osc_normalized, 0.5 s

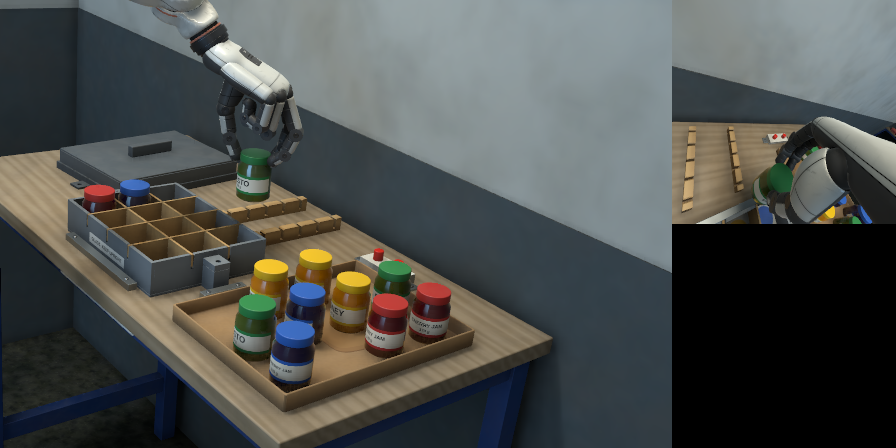R 681 36 188, 3 -2 -100, 83 -56 4, 43, tips 22 33 176, 34 97 177, 9 98 178, -14 60 80, -31 59 72. Base. Camera 9 -1335 690, 49 79 -38, 87 -48 12

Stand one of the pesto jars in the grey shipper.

[-0.373, 0.660, 0.001, 0.000, 0.000, 0.000, 0.58, -0.005, 0.006, -0.002, 0.000, 0.000, 0.000, 0.000, 0.000, 0.000, 0.000, 0.000, 0.000, -0.004, 0.007, 0.001, 0.000, 0.000, 0.000]
